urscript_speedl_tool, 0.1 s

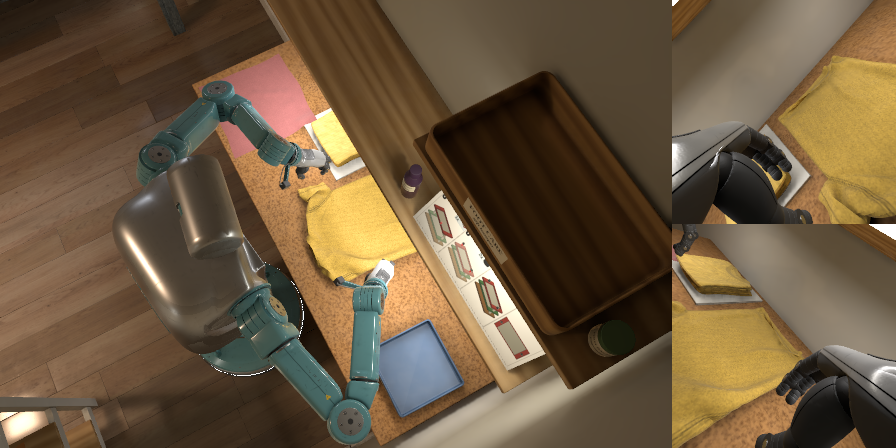R 97 1540 334, -16 99 6, 64 6 76, 46, tips 15 16 124, 21 77 125, 4 78 125. L -79 1540 648, -6 100 -2, -93 -7 -35, 46, tips 15 -16 124, 21 -77 125, 4 -78 125. Base. Camera 1698, -1 95 30, 100 1 0

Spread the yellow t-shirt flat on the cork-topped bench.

speedl(in_tool([0.042, -0.017, 0.042, -0.03, -0.12, -0.60]), a=5) # right
rq_move(132) # right
set_thumb([0.000, 0.000, 0.000]) # right
set_index([0.000, 0.000, 0.000]) # right
set_middle([0.000, 0.000, 0.000]) # right
speedl(in_tool([-0.001, 0.018, 0.037, 0.03, -0.01, 0.12]), a=5) # left
rq_move(132) # left
set_thumb([0.000, 0.000, 0.000]) # left
set_index([0.000, 0.000, 0.000]) # left
set_middle([0.000, 0.000, 0.000]) # left
set_base([0.000, 0.000, 0.00])
